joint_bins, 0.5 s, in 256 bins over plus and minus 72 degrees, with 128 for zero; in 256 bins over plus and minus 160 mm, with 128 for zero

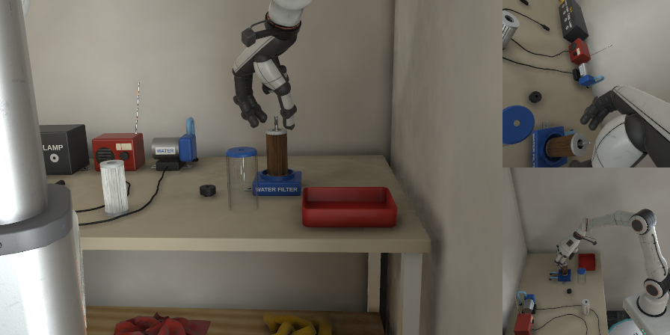R joints 69 20 102 33 61 -143, 392 -501 957, 11 -30 -95, 93 36 0, 69, tips 21 21 176, 34 111 178, 9 112 177, -14 58 92, -30 55 84. Torso joints 485. Camera -600 -132 1131, 92 -30 -25, -32 -95 -4

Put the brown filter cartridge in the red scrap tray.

127 135 128 134 122 123 130 128 128 128 128 128 128 128 128 128 128 127 129 128 128 128 128
